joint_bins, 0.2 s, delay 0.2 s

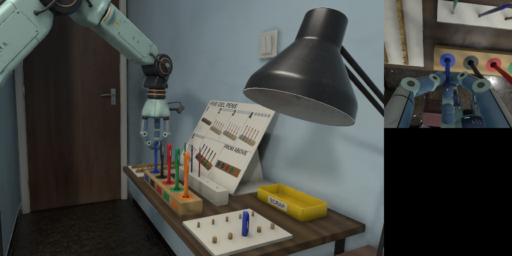R joints -12 21 87 -2 61 139, 504 106 128, -1 1 -100, -59 -81 0, 7, tips 0 -13 147, 9 5 148, -10 5 147. Torso joints 155. Base. Camera 31 -698 309, 60 79 -13, 79 -61 2

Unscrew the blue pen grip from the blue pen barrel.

128 128 128 128 128 128 0 128 132 125 123 125 124 134 125 124 128 128 128 128
